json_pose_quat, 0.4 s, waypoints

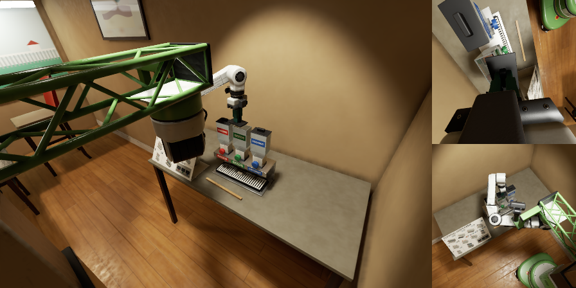R 787 110 431, -1 -1 -100, -98 20 1, 13. Base. Camera 31 -394 890, 62 55 -55, 62 -78 -8
{"arm": {"position": [0.787, 0.110, 0.431], "rotation": [0.005, 0.633, -0.774, 0.000], "gripper": 0.013}, "base": [0.000, 0.000, 0.000]}

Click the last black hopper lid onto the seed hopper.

{"arm": {"position": [0.823, 0.108, 0.409], "rotation": [-0.001, 0.706, -0.708, 0.002], "gripper": 0.000}, "base": [0.000, 0.000, -0.001]}
